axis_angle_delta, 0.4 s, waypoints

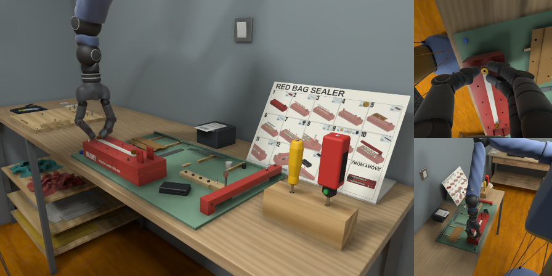R 531 156 97, 0 -1 -100, 100 -8 0, 13, tips 0 -18 177, 15 18 178, -15 18 178. Camera 261 -917 406, 54 79 -30, 82 -57 0

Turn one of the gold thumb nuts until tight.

position: 0.1 -0.1 -0.1; rotation: 0.60 0.80 -0.08 0.2; gripper: 0.2; thumb: 0.0 0.3 -0.1; index: 0.0 -0.7 0.0; middle: 0.0 -0.7 0.0
